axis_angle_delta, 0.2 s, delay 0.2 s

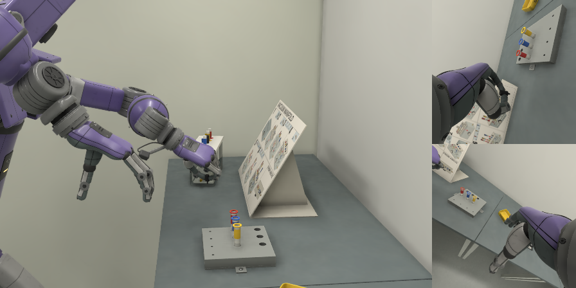R 362 -323 240, 0 0 -100, 100 0 0, 96, tips 15 -12 123, 21 106 124, 4 106 125, -13 107 122. L 550 76 119, 36 39 -85, -82 56 -9, 2, tips 18 -34 106, 18 -57 108, 6 -44 69, -10 -41 61. Base. Camera 504 -1114 537, 5 96 -26, 100 -6 -2

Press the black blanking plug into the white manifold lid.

right position: 0.0 0.0 0.0; rotation: -0.86 0.41 -0.32 0.1
left position: -0.1 10.1 1.9; rotation: 0.02 0.01 1.00 7.5; gripper: 0.0; thumb: 0.0 -0.1 -0.2; index: 0.0 0.2 -0.1; middle: 0.0 0.0 0.0; ring: 0.0 0.0 0.0
